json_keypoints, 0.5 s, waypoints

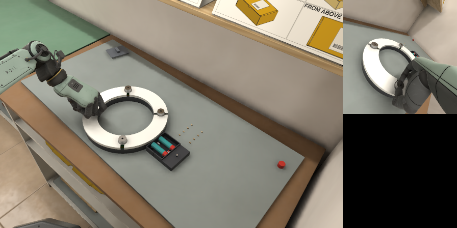R 480 88 808, 1 0 -100, 47 -88 1, 9, tips 22 35 129, 24 74 131, 8 54 76, -14 52 67. Base. Camera 168 -549 1510, 53 45 -72, 68 -73 5
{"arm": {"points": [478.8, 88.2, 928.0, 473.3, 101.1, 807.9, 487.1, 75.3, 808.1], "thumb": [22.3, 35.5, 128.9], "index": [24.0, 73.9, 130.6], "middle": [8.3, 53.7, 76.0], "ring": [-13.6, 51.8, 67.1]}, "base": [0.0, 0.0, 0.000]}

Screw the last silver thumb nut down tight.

{"arm": {"points": [478.9, 91.1, 926.8, 481.3, 100.8, 806.8, 477.5, 81.1, 806.8], "thumb": [23.2, 44.8, 125.3], "index": [25.7, 63.8, 126.0], "middle": [8.3, 54.2, 76.3], "ring": [-13.6, 51.8, 67.0]}}
